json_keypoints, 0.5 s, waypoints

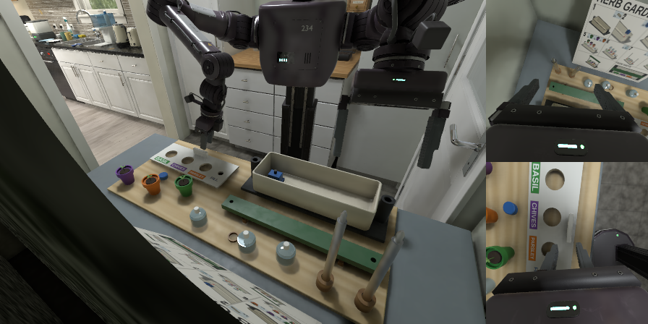R 413 -256 96, -1 -28 -96, -100 4 -1, 35. L 697 230 326, 45 0 -89, 1 -100 0, 110. Base. Camera 1050 148 549, -74 -31 -60, -34 94 -6
{"right": {"points": [414.0, -222.1, 210.9, 440.8, -257.2, 95.9, 385.8, -255.0, 95.6]}, "left": {"points": [643.2, 229.6, 433.3, 698.0, 165.2, 326.2, 696.8, 295.2, 326.2]}, "base": [0.0, 0.0, 0.000]}

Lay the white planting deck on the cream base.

{"right": {"points": [411.2, -258.5, 196.9, 430.8, -299.0, 82.3, 377.2, -286.7, 82.0]}, "left": {"points": [642.9, 228.8, 433.6, 697.7, 164.3, 326.5, 696.5, 294.3, 326.5]}}
